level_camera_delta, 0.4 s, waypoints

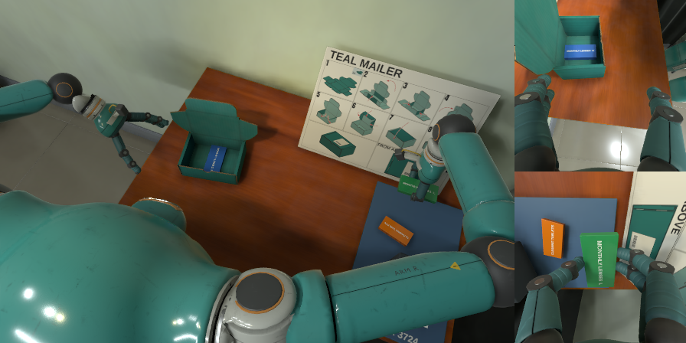R 396 799 373, 7 100 -3, 33 0 94, 43, tips 0 -31 145, 12 30 146, -12 29 147. L -300 779 491, 68 70 -23, -31 -1 -95, 126, tips 0 78 144, 12 -77 145, -12 -76 145. Base. Camera 1644, -1 89 46, 100 1 0

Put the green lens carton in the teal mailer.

R451476511499472503485t500507498i500493499m500493499 L500500500t500500500i500499499m500500500 B500500500
